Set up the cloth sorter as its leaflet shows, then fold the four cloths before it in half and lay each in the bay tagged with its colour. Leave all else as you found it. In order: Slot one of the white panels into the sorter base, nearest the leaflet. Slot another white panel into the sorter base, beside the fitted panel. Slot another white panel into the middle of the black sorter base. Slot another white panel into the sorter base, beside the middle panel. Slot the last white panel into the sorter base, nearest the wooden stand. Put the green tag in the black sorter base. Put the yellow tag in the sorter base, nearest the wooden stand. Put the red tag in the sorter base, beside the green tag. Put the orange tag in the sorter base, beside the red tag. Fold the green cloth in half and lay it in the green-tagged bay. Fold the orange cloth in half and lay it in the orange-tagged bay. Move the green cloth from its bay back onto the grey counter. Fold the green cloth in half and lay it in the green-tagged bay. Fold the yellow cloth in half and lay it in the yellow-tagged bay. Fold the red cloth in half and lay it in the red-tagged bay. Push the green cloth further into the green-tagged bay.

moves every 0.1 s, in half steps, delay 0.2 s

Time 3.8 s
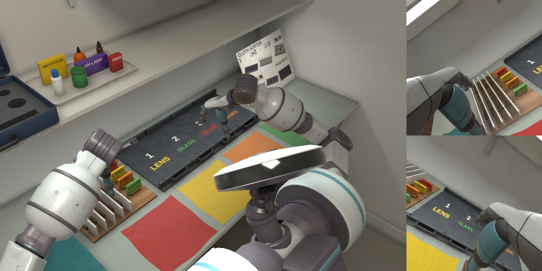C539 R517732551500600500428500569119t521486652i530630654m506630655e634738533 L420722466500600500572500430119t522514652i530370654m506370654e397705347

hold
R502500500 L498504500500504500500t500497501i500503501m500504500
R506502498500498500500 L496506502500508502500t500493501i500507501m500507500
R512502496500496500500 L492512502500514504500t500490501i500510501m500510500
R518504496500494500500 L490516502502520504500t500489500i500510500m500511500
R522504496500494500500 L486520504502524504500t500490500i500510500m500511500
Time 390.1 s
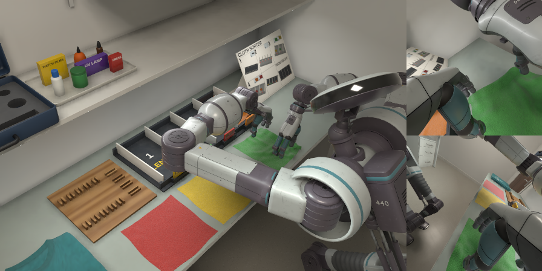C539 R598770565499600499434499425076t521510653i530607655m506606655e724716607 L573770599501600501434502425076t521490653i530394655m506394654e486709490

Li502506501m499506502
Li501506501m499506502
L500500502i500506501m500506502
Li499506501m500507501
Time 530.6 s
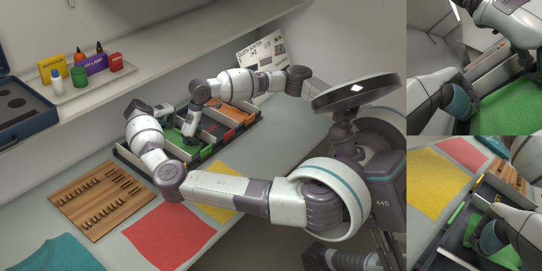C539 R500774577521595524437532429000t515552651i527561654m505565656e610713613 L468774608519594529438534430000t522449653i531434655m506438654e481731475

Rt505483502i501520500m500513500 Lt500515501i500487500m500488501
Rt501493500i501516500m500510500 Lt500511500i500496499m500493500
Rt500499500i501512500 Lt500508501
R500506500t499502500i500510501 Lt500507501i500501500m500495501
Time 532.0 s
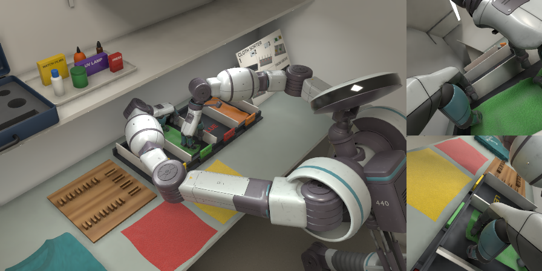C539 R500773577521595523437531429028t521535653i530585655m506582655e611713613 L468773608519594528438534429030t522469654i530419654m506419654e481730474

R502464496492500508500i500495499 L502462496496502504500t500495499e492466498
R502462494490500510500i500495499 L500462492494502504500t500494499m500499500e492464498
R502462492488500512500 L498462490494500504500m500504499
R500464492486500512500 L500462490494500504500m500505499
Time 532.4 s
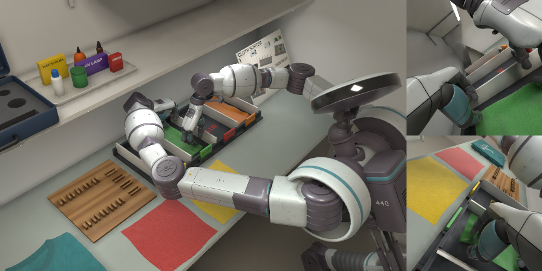C539 R500766576516597519436525427027t521535653i530584655m506581655e613711615 L468766607517595526437531429031t522468654i530419654m505413655e480726474

R500464492486500510500i500499500 L500464490494500504500
R500464492488500510500 L500462492494500504500
R502464492488500512500 L498462490492500504500
R502468494488500510500 L498468490494502504500
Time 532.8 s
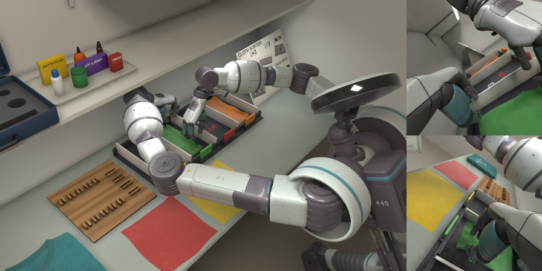C539 R499758574509599509434513426026t521535653i530582655m506581655e617712616 L467758605514597522436526427027t522465653i530419654m505418654e478720473

R502474494490500508500e518498506 L500472494496502504500
R500480494492500506500e512498504 L500480496496500502500
R500486496494500504500 L500484496
L500492498498500500500
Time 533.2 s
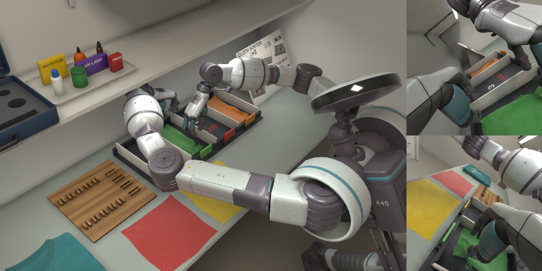C539 R499752572502600502434502425026t521535653i530581655m506581655e621713618 L467752603511598518435521427026t522465653i530419654m505418654e478715473

hold
hold
hold
R498504500t500502500i500497500m500498500
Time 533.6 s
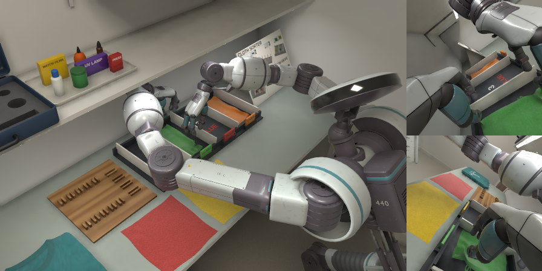C539 R499751572500600500434500425026t521535653i530581655m506581655e622713618 L467750603511598517435520426026t522465653i530419654m505418654e477713473

R496508500502500500500t500505500i500493500m500495500
R494516498502500498500t500505500m500495500
R494520498504500498500t500505500i500493500m500494500
R492526498504500496500t500505500i500494500m500494500
R490528498504500496500t500505500m500494500
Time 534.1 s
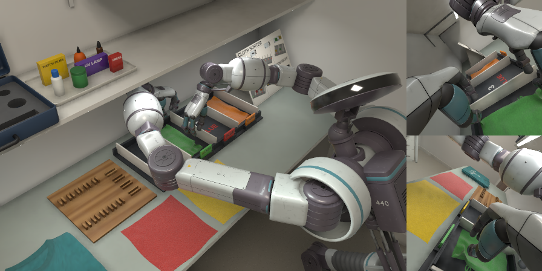C539 R499752572501600501434501425018t521538653i530576655m506577655e621713618 L467750603511598517435520427026t522465653i530419654m505418654e477713473

R490532500504500496500t500505500
R490532500504500496500t500503499i500497499m500498499
R490530500504500496500t500507498i500495498m500497499
R490530498506500496500t500501500i500500499m500499500e486500494
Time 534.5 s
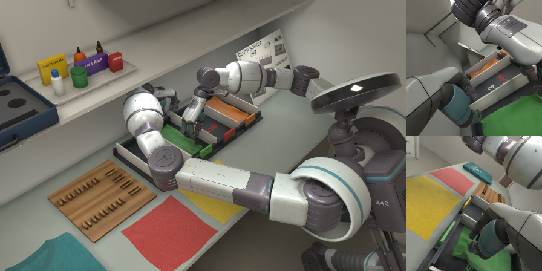C539 R497758572504600503434505425006t522544653i530570655m506571655e618715616 L467750603511598517435520427026t522465653i530419654m505418654e477713473

R492532500i500502500m500500501e488498496
R494532500504500498500i500503501m500501500e490502496
R498532504504500496500m500501500e492508496
R502528506504500496500
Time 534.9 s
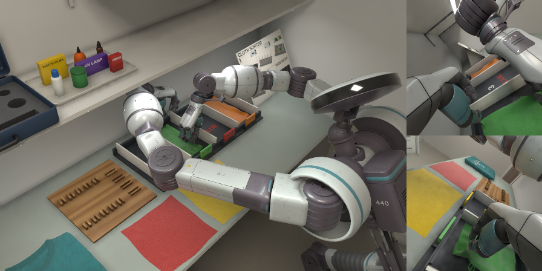C539 R495765572506600507434509425001t522547653i530569654m506569655e615716615 L467750603511598517435520427026t522465653i530419654m505418654e478713473

R506528508504500498500
R510526510504500498500
R514524512
R514518512502500498500
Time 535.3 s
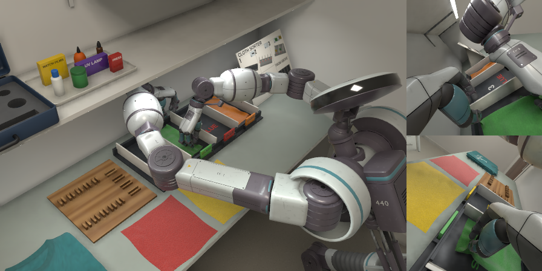C539 R495771573509599510434513426003t522546653i530570655m506570654e614718615 L467750603511598517435520427026t522465653i530419654m505418654e477713473

R510514510
R506508506
R504508504
hold
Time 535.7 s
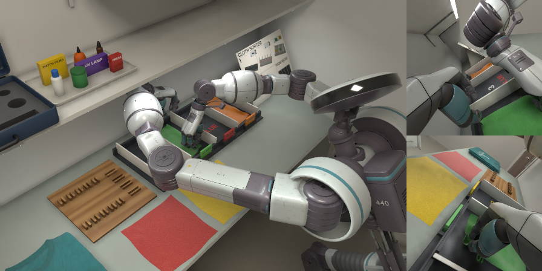C539 R498775575510599511435515426003t522546653i530569654m506570654e616719615 L467750603511598517435520427026t522465653i530419654m505418654e477713473

hold
R502500502500500500500i500502501 L500500498
R502494502
R500482502498500502500i500502501 L500498496
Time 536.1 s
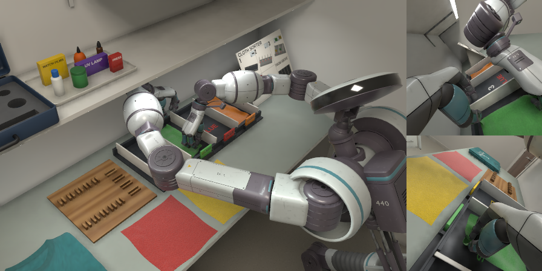C539 R498775575510599511435515426002t522546653i530568654m506570654e617719615 L467750602511598517435520427026t522465653i530419654m505418654e477713473

R500472500 L502498494
R500464498496500504500i500499500e506482504 L502498490
R500460496496500504500i500499499 L502498490
R500460492496500504500 L502498488
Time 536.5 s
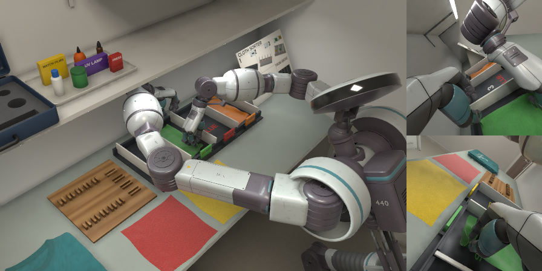C539 R498771576509599510434513426004t522546653i530571655m506570654e618719616 L468750601511598517435520427026t522465653i530419654m505418654e477713472

R502462486496500504500 L504498488e492490484
R504464482496500504500 L502498486498500500500e494492484
R504466478496500504500 L500496486
R504468474494500504500 L502500486
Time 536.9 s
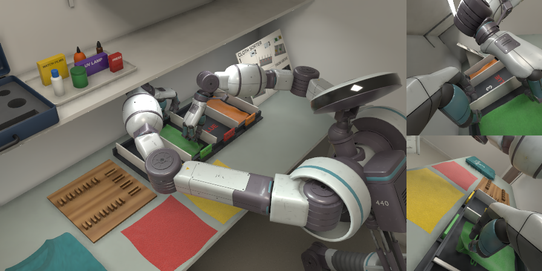C539 R499763573505600507434509425003t522546653i530570654m506570654e619716617 L468750599511598517435520426026t522465653i530419654m505418654e476713469

R504470472 L502500486
R504470472496500502500 L500500486498500500500
R504470472496500504500 L500498486
R506474476494500504500 L502498486
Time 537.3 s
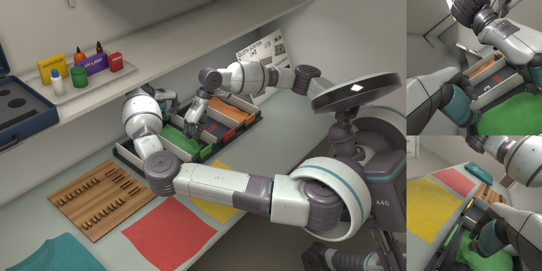C539 R500756568503600504434505425003t522546653i530570654m506570654e620714617 L469749596511598516435519426026t522465653i530419654m505418654e475713466

R504478480 L502500490
R502484486496500502500e504490502 L502500492
R502490490e504492502 L500500494498500500500
R502494494
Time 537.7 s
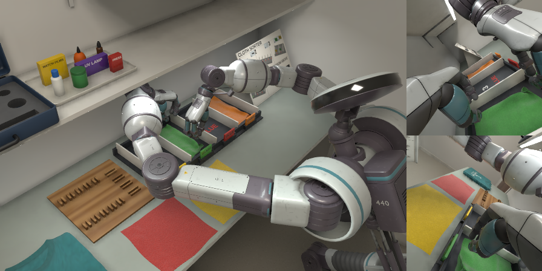C539 R500750563501600501434501425003t522546653i530570654m506570654e621713618 L469749593511598515435519426026t522465653i530419654m505418654e474713463

hold
hold
hold
R504502492t500496500i500504500m500504500 L504500492t499497500i500503500m500504500
R510502480t500494500i500506500m500506500 L512502482500500502500t499495500i500504500m500505500
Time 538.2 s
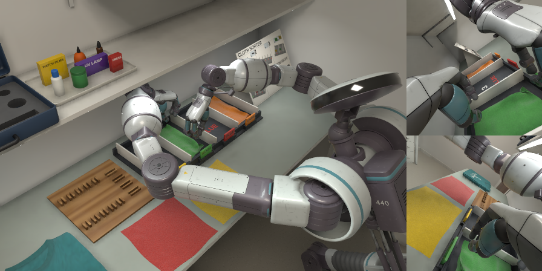C539 R501749562500600500434500425003t522546653i530570654m506570654e621712618 L469749593511598514435518426026t522465653i530419654m505418654e474712462

R518502466 L520502470i500504500m500505500
R524502458 L526502460498500502500i500501500m500501500e486492456
R530504448e512500504 L532502452t501491498i500506499m500503499
R534506440e512496504 L538502446496500500500t500499500i500499500m500501500
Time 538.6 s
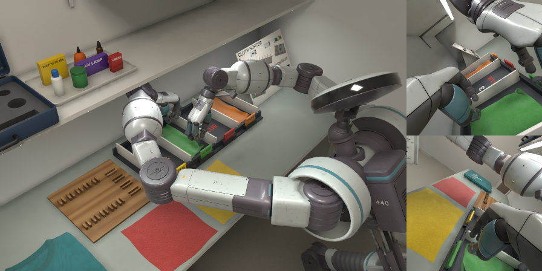C539 R503750557500600500434500425014t521541653i530575654m506575654e622712618 L472749588510599514435517426018t521461653i530423654m506423654e473713458

R534504436e512496504 L540504442496502502500t501494498i500504499m500503499
R534504434498500502500e508500502 L540504442496502502500t500504501i500499501m500500501
R534506434e506500502 L540504442496500500500
R536506434 L538504442496500500500
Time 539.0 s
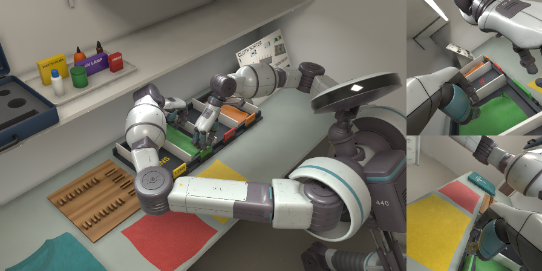C539 R511751544500600500434500425015t521540653i530576654m506576655e624712619 L480750577508599512434514426011t522456652i530425654m506425654e470711446

R536506436 L538504442496500500500
R534504436 L540502442496500500500
R534504434e492496498 L540504444496502502500
R534504434e490494498 L540504444496502502500
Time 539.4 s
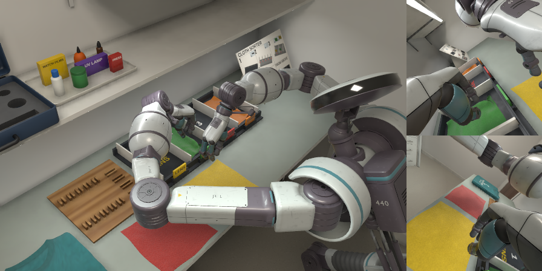C539 R519752531499600500434499425015t521540653i530576654m506576655e625712619 L489751565507599509435511425015t522460653i530424655m505424655e469711433

R536506436e488496496 L538504442496500500500
R536506436498500500500e488500496 L538504442496500500500
R534506436e484500494 L538504444496500502500
R534508436e478502492 L540508444496500502500
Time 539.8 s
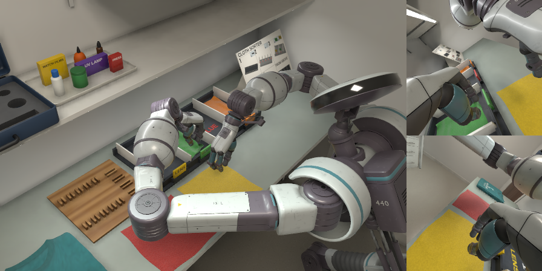C539 R527753517499600500434499425015t521540653i530576654m506576655e623711618 L497752553505600507434509425015t522460653i530424655m505424655e469710422

R532516436e476506492 L536514446496500502500
R530524438e474512490 L534524448496502500500
R526536444e474520490 L528538454496502500500
R520546452e476528490 L522550460496500502500
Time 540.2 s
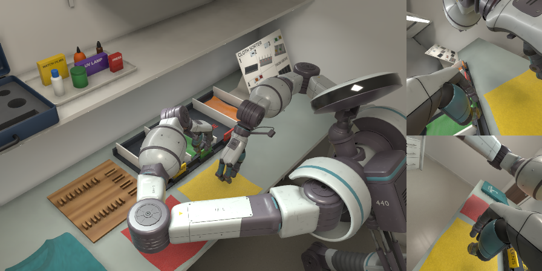C539 R534755503499600499434498425015t521540653i530576654m506576655e619711617 L506754541503600505434505425015t522460653i530424655m505424655e470709412

R514550462 L516552470496500502500
R510544470 L510546480
R506534480 L508540486498500500500e502504488
R504524488 L504528490e502500494
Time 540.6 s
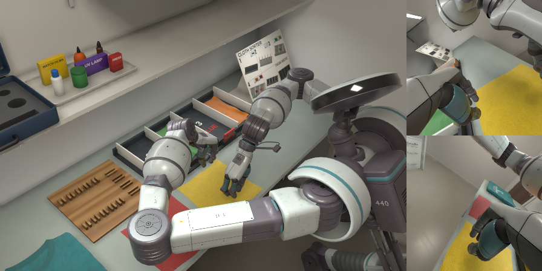C539 R538765494499600499434499425015t521540653i530576654m506576655e613716614 L510764534502600502434503425015t522460653i530424655m505424655e471712405

R502514494 L502512496
L502504498
hold
hold
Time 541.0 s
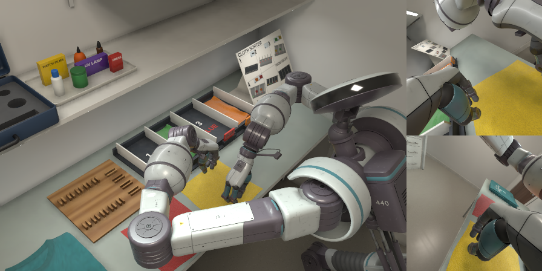C539 R539769492499600499434498425015t521540653i530576654m506576655e612721613 L511769532502600502434502425015t522460653i530424655m505424655e472713403

Lt499509500i500506500m500507500
Lt497519501
Lt497521501i500506499m500506499
Lt497521500i500504499
Lt498517499i500502500
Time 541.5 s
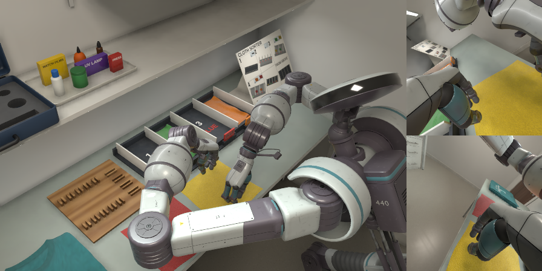C539 R539769492499600499434498425015t521540653i530576654m506576655e612721613 L511769532502600502434502425022t520472654i530429655m505430655e472713403

Lt498512499
hold
hold
hold
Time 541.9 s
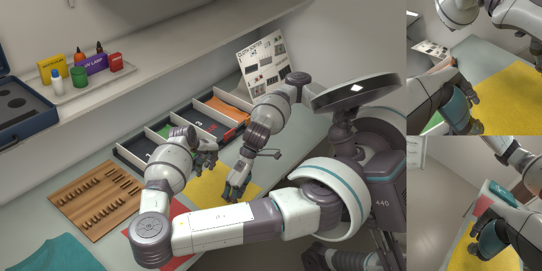C539 R539769492499600499434498425015t521540653i530576654m506576655e612721613 L511769532502600502434502425039t517491653i530432655m506432654e472713403

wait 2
Rt499490500i500494500m500493500
Rt497481501 Lt500499500
Rt497479501i500494500
Rt497479500i500497500
Rt498483499i500498500m500499500
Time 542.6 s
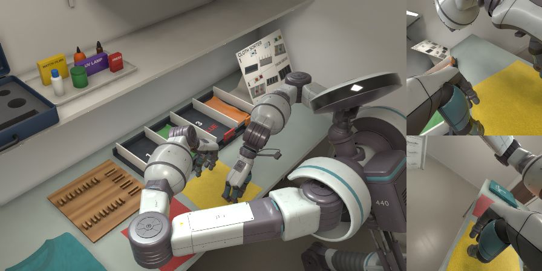C539 R539769492499600499434498425018t520532654i530572655m506571655e612721613 L511769532502600502434502425041t516493653i530432655m506432654e472713403

hold
hold
hold
hold
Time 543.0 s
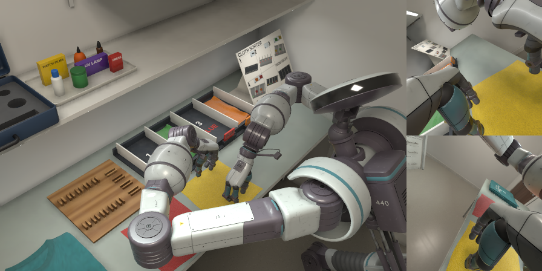C539 R539769492499600499434498425038t517510653i530568654m506569655e612721613 L511769532502600502434502425040t516492653i530432655m506432654e472713403

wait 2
R502502500 L500502500
R502504500 L500506502
R502508502 L500510502
R504512504 L502512502
R506514504 L502514504
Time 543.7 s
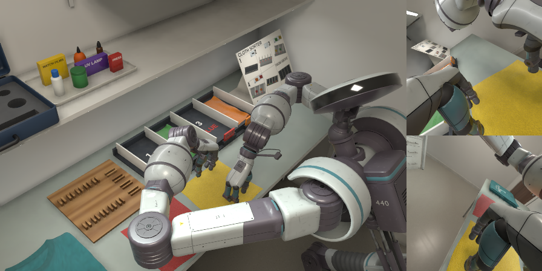C539 R539770492499600499434498425040t517508653i530568654m506568655e612721613 L511769532502600502434502425040t516492653i530432655m506432654e472713403

R506516504 L502516504
R506518504 L500518504
R506518504 L500518504
R504516504 L502518504
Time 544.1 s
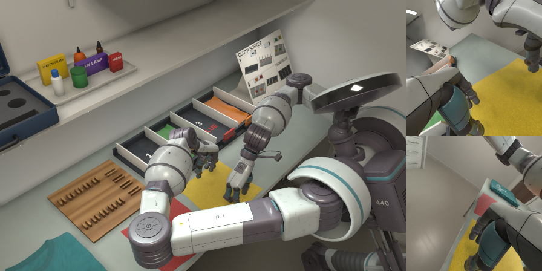C539 R540772492499600499434498425040t517508653i530568654m506568655e614723613 L511772533502600501434502425040t516492653i530432655m506432654e472714404

R504516502 L502516504
R502516502 L500516502
R500514500 L498514500
R500510500 L500510500
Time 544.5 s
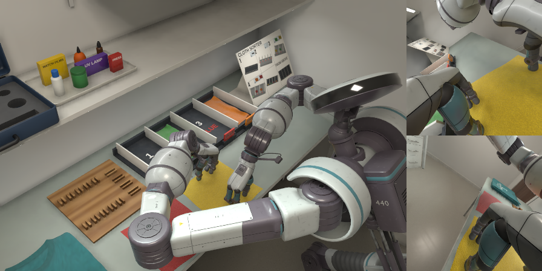C539 R541776493499600499434498425040t517508653i530568654m506568655e615726614 L512776533502600501434502425040t516492653i530432655m506432654e472716405

R500506500 L500508500
hold
R500506500t500497500 Lt500502500
Rt501498500 Lt501505500
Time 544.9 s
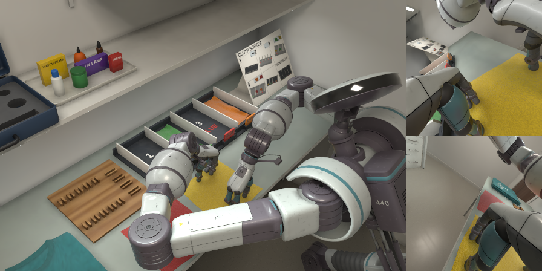C539 R541778493499600499434498425039t517508653i530568654m506568654e616727614 L512778534502600502434502425040t516492653i530432655m506432654e472717405

Rt501500501
Rt502501501 L498502498500500500500t503490501
Lt504478500
Rt502499500
Rt502497500
